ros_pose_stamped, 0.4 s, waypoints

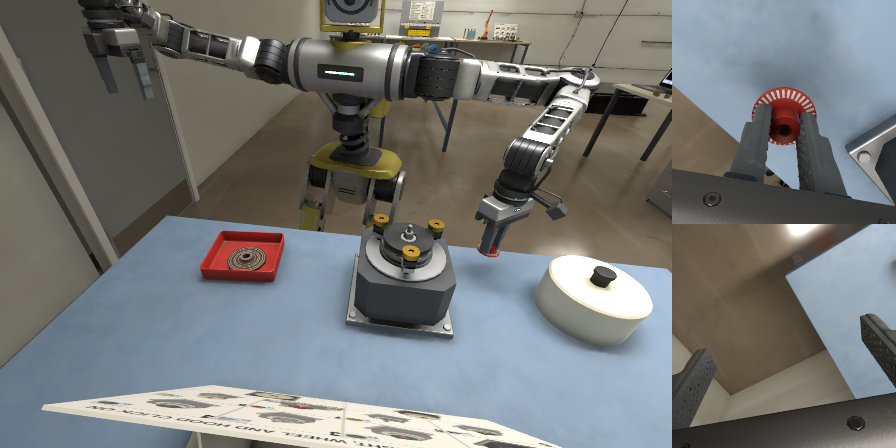R 350 -420 332, 0 0 -100, 7 100 0, 110. L 247 420 73, 1 -1 -100, 77 -64 1, 20. Base. Camera 875 290 498, -77 -29 -57, -37 93 2
right_pose: {position: {x: 0.3505, y: -0.4203, z: 0.3317}, orientation: {x: -0.037, y: -0.999, z: -0.001, w: 0.002}}
right_gripper: {position: 0.1100}
left_pose: {position: {x: 0.2469, y: 0.4200, z: 0.0730}, orientation: {x: 0.906, y: 0.423, z: 0.002, w: 0.005}}
left_gripper: {position: 0.0203}
base: {forward: 0.0000, left: 0.0000, turn_left: 0.000}

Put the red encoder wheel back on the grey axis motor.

right_pose: {position: {x: 0.3506, y: -0.4203, z: 0.3318}, orientation: {x: -0.037, y: -0.999, z: -0.001, w: 0.002}}
left_pose: {position: {x: 0.2873, y: 0.3768, z: 0.1956}, orientation: {x: 0.906, y: 0.423, z: 0.000, w: 0.005}}
left_gripper: {position: 0.0098}
base: {forward: 0.0001, left: 0.0000, turn_left: 0.000}
